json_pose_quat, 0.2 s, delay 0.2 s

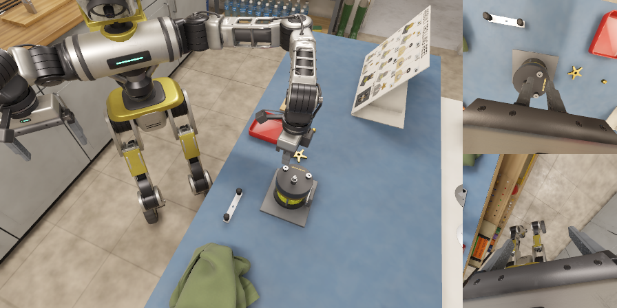R 344 -211 309, 0 0 -100, 0 -100 0, 110. L 483 327 174, 0 0 -100, -65 76 0, 27. Base. Camera 862 25 793, -57 21 -79, 36 93 -2
{"right": {"position": [0.344, -0.211, 0.309], "rotation": [0.000, -1.000, 0.000, 0.000], "gripper": 0.110}, "left": {"position": [0.483, 0.327, 0.174], "rotation": [0.000, 0.347, -0.938, -0.001], "gripper": 0.027}, "base": [0.000, 0.000, 0.000]}

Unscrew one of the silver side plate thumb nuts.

{"left": {"position": [0.483, 0.328, 0.147]}}
